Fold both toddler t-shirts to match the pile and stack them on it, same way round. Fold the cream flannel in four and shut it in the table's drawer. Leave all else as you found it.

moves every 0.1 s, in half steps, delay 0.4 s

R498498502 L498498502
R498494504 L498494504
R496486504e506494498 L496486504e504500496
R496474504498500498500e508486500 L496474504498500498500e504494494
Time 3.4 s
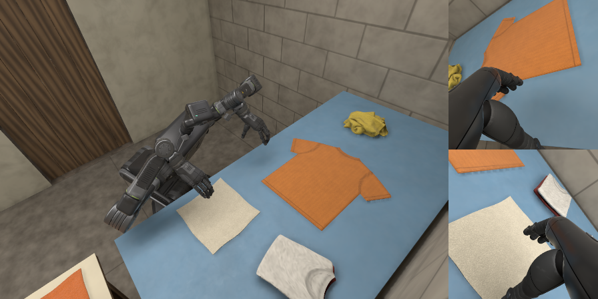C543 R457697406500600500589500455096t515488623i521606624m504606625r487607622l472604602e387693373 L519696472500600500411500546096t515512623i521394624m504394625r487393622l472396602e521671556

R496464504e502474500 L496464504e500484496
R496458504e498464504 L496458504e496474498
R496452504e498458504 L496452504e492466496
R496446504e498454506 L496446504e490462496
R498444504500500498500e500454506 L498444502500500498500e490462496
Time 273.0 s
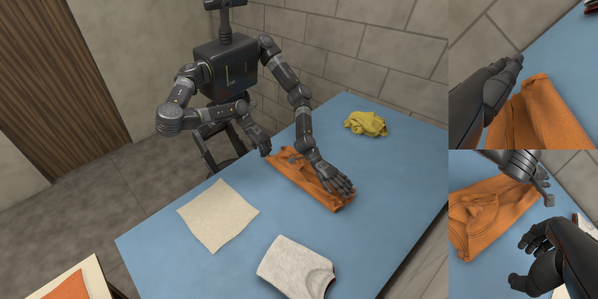C543 R525696454500600500580500440040t515519624i521574625m504574625r488575622l473577609e440626427 L589722409521593469450537578030t555396574i527356597m505346602r482355597l460377585e578672521

L481532483e451490468
L490532490
L496526500
L506520510
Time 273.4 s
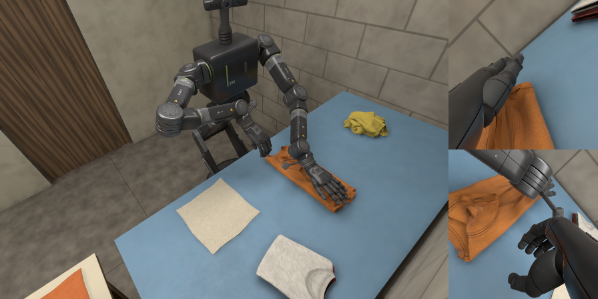C543 R525696454500600500580500440040t515519624i521574625m504574625r488575622l473577609e441626427 L583725404521593469450537578030t555396574i527356597m505346602r482355597l460377585e571669514

L514516516
L523512519
L523510521
L525508521
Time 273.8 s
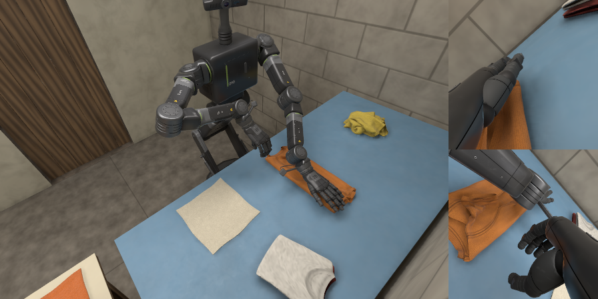C543 R525696454500600500580500440040t515519624i521574625m504574625r488575622l473577609e441626427 L582731403521593469450537578030t555396574i527356597m505346602r482355597l460377585e565669512

L521504519
L514500514
hold
hold
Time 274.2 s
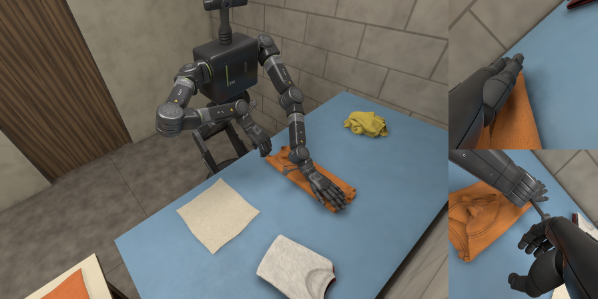C543 R525696454500600500580500440040t515519624i521574625m504574625r488575622l473577609e441626427 L587734407521593469450537578030t555396574i527356597m505346602r482355597l460377585e569671515

hold
L500500502
L500502504
L500504504
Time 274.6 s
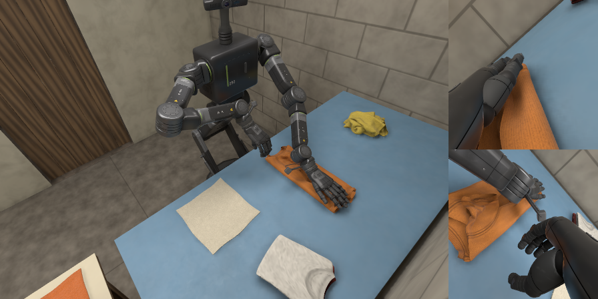C543 R525696454500600500580500440040t515519624i521574625m504574625r488575622l473577609e440626427 L588734408521593469450537578030t555396574i527356597m505346602r482355597l460377585e571671516

L500506504
L500506504
L500506504
L500506502
L498506502
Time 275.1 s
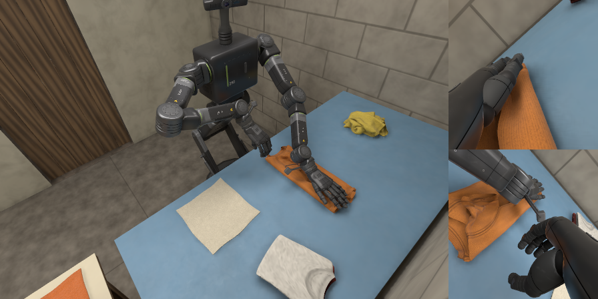C543 R525696454500600500580500440040t515519624i521574625m504574625r488575622l473577609e440626427 L588735408521593469450537578030t555396574i527356597m505346602r482355597l460377585e570672516

L500506504
L498504504
L500504504
L498506502
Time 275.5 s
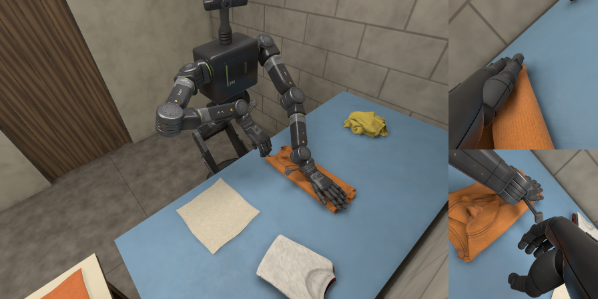C543 R525696454500600500580500440040t515519624i521574625m504574625r488575622l473577609e440626427 L588737408521593469450537578030t555396574i527356597m505346602r482355597l460377585e569672516

hold
hold
L502498504
hold
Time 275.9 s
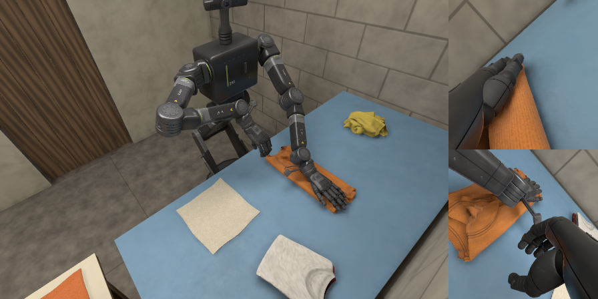C543 R525696454500600500580500440040t515519624i521574625m504574625r488575622l473577609e440626427 L588738408521593469450537578030t555396574i527356597m505346601r482355597l460377585e568672515

hold
hold
hold
L500480504
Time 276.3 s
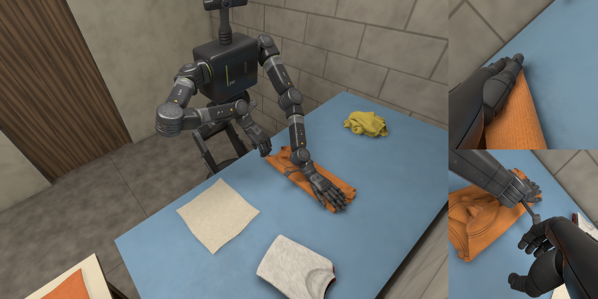C543 R525696454500600500580500440040t515519624i521574625m504574625r488575622l473577609e440626427 L588739408521593469450537578030t555396574i527356597m505346601r482355597l460377585e567672515

L502464506502500502500e538486509
L502448510e552478514
L502444514504502504500e555476516
L503440520506502504500
L503440524506502504500
L499440534506504506500
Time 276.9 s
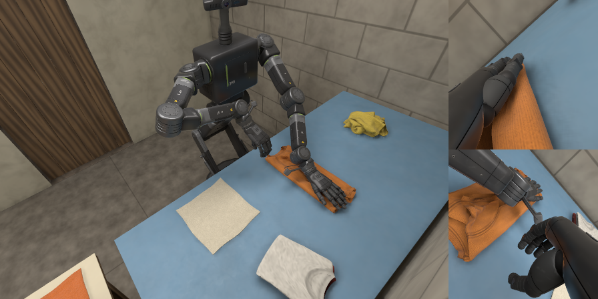C543 R525696454500600500580500440040t515519624i521574625m504574625r488575622l473577609e440626427 L588735409520593470449537578030t555396574i527356597m505346601r482355597l460377585e574670517

L499440544508504506500
L500442556508502506500
L496446564506502504500
L494452572506502504500
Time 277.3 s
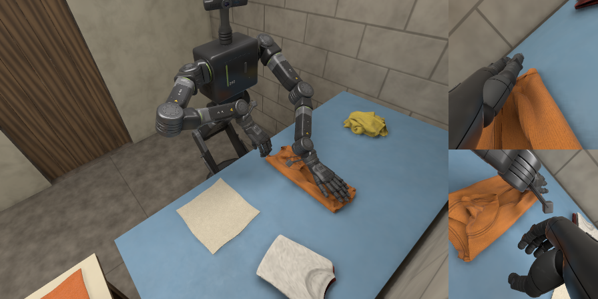C543 R525696454500600500580500440040t515519624i521574625m504574625r488575622l473577609e440626427 L588724412518594473449533580030t555396574i527356597m505346601r482355597l460377585e585667522

L494458574506502504500
L494466574508502506500
L494474572
L494482566506502504500
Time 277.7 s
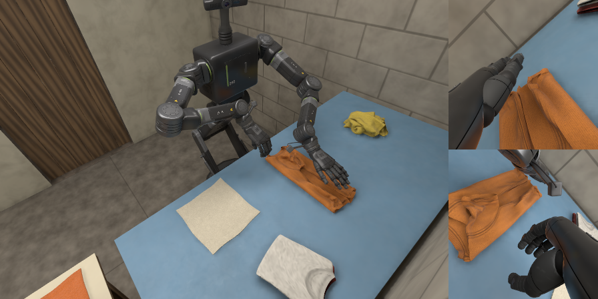C543 R525696454500600500580500440040t515519624i521574625m504574625r488575622l473577609e440626427 L588713424515596476450528582030t555396574i527356597m505346601r482355597l460377585e596664532

L496486554
L497492532
L498496514502500502500
hold
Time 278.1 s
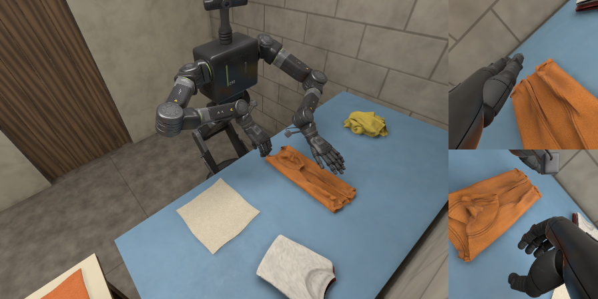C543 R525696454500600500580500440040t515519624i521574625m504574625r488575622l473577609e440626427 L586707439512597480451523584030t555396574i527356597m505346601r482355597l460377585e603663542

hold
hold
L500498502t503502501i500502502m500501501
Lt518518511i498509510m500507507r500502502l500500501
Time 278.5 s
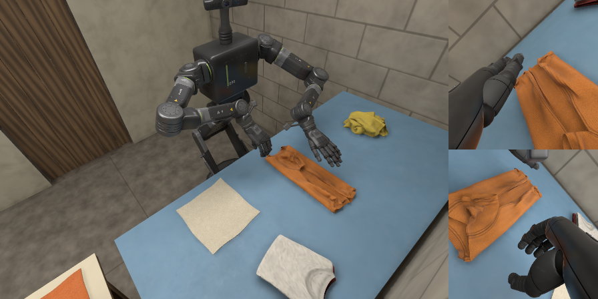C543 R525696454500600500580500440040t515519624i521574625m504574625r488575622l473577609e440626427 L586706444510598482451521584030t555396574i527356597m505346601r482355597l460377585e605663544

Lt522546529i497518516m500517514r502511511l501502503
Lt501574543i495532523m499533519r503522517l505508510
Lt458589540i496525516m499536516r504529519l509514514
Lt444572522m500523508r503519511l510515513
